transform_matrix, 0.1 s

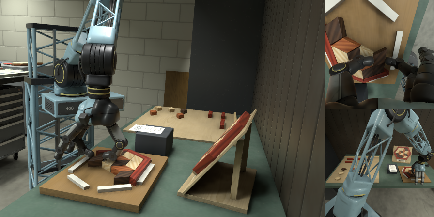R 697 -170 43, 0 0 -100, -79 -61 0, 26, tips 0 -27 158, 30 108 169, 0 23 160, -30 108 169. Base. Camera 1388 -508 361, -76 62 -21, 62 78 6
matrix: 0.614 -0.789 -0.002 0.697 -0.789 -0.614 0.000 -0.170 -0.001 0.001 -1.000 0.043; gripper: 0.026; thumb: 0.000 -0.027 0.158; index: 0.030 0.108 0.169; middle: 0.000 0.023 0.160; ring: -0.030 0.108 0.169
base: 0.000 0.000 0.000

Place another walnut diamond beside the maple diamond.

matrix: 0.614 -0.789 -0.002 0.697 -0.789 -0.614 0.000 -0.170 -0.002 0.001 -1.000 0.043; gripper: 0.011; thumb: 0.000 -0.025 0.157; middle: 0.000 0.020 0.160; ring: -0.030 0.108 0.170
